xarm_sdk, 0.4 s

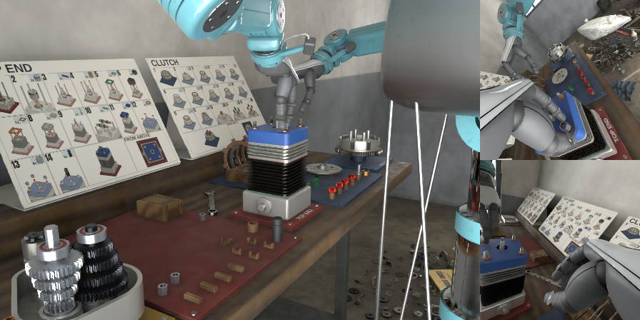R 515 -29 211, -32 39 -86, 51 84 19, 21, tips 15 29 125, 21 65 125, 4 65 125. L 365 130 204, -1 0 -100, -57 82 1, 12, tips 15 -28 124, 15 -66 126, 6 -43 74. Base. Camera -312 704 340, 80 -55 -23, -57 -82 -1
right.set_servo_cartesian([515.1, -29.2, 210.5, 167.8, -28.2, 154.2])
right.set_gripper_position(185)
right.move_thumb(15.0, 28.7, 124.6)
right.move_index(20.8, 64.7, 125.0)
right.move_middle(4.2, 64.6, 125.0)
left.set_servo_cartesian([364.8, 130.1, 203.5, 179.6, -0.2, -145.2])
left.set_gripper_position(105)
left.move_thumb(15.1, -27.5, 124.5)
left.move_index(15.5, -65.7, 125.8)
left.move_middle(6.5, -43.0, 73.8)
base.move(0.0, 0.0, 0.0)

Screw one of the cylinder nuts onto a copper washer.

right.set_servo_cartesian([515.3, -29.3, 210.4, 167.8, -28.2, 154.2])
right.set_gripper_position(183)
right.move_thumb(15.5, 29.3, 124.3)
right.move_index(20.8, 64.7, 124.9)
right.move_middle(4.2, 64.8, 125.1)
left.set_servo_cartesian([365.9, 129.3, 203.9, 179.8, 0.0, -94.9])
left.set_gripper_position(110)
left.move_thumb(15.2, -28.2, 124.5)
left.move_index(15.3, -66.1, 125.8)
left.move_middle(6.4, -43.2, 73.7)
